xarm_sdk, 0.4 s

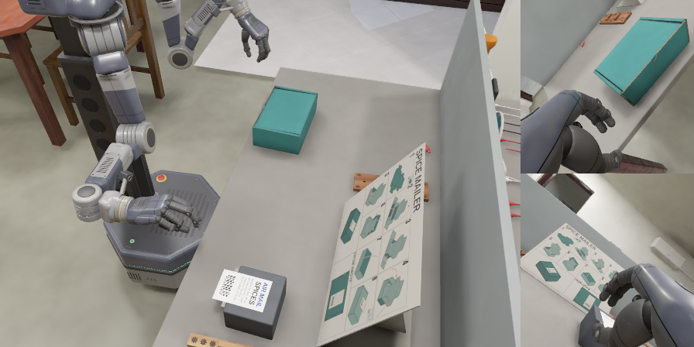R 372 -548 129, 77 -2 -64, 64 2 77, 31, tips 15 23 124, 24 70 125, 6 70 125, -10 40 66, -22 39 60. L 385 189 139, 0 0 -100, -91 43 0, 32, tips 15 -24 124, 24 -70 125, 6 -70 126, -9 -40 66, -21 -39 60. Base. Camera 656 -1137 942, -13 69 -72, 98 18 -1
right.set_servo_cartesian([372.1, -548.1, 129.1, 129.9, 1.5, 89.6])
right.set_gripper_position(277)
right.move_thumb(15.0, 23.4, 124.1)
right.move_index(23.6, 69.6, 125.0)
right.move_middle(6.2, 69.9, 124.9)
right.move_ring(-9.7, 40.2, 66.3)
right.move_little(-21.6, 38.8, 59.9)
left.set_servo_cartesian([384.5, 189.4, 139.0, -180.0, -0.1, -115.2])
left.set_gripper_position(280)
left.move_thumb(14.8, -23.6, 124.4)
left.move_index(23.7, -70.2, 125.1)
left.move_middle(6.3, -70.2, 125.7)
left.move_ring(-9.5, -39.9, 66.0)
left.move_little(-21.3, -39.2, 59.5)
base.move(0.0, 0.0, 0.0)

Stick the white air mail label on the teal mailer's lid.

right.set_servo_cartesian([385.0, -637.8, 105.2, 122.7, -0.1, 84.2])
right.set_gripper_position(276)
right.move_thumb(15.2, 23.4, 124.0)
right.move_index(23.6, 69.2, 125.0)
right.move_middle(6.2, 69.9, 124.8)
right.move_ring(-9.7, 40.2, 66.4)
right.move_little(-21.5, 38.8, 60.0)
left.set_servo_cartesian([384.6, 189.2, 139.0, -180.0, -0.1, -115.1])
left.set_gripper_position(279)
left.move_thumb(14.5, -22.8, 124.3)
left.move_index(23.7, -70.0, 125.1)
left.move_middle(6.2, -70.2, 125.6)
left.move_ring(-9.5, -39.9, 65.4)
left.move_little(-21.5, -39.0, 59.5)
base.move(0.2, 0.2, 0.0)
